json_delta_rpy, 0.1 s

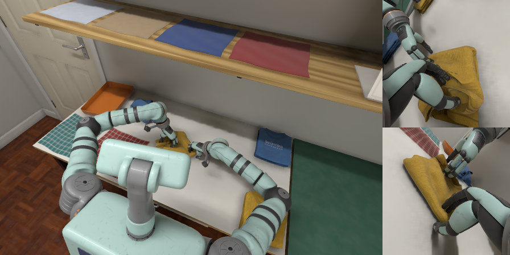R 549 22 816, 6 16 -98, 37 91 18, 32, tips 13 17 104, 18 62 106, 3 62 105. L 534 165 850, -1 26 -97, -4 97 26, 40, tips 12 -13 104, 18 -65 105, 3 -66 105. Base. Camera -2 -145 1641, 64 22 -74, 38 -92 5

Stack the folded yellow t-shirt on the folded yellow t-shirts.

{"right": {"grip": 0.41}, "left": {"position": {"x": -0.1, "y": -0.2, "z": -0.5}}}
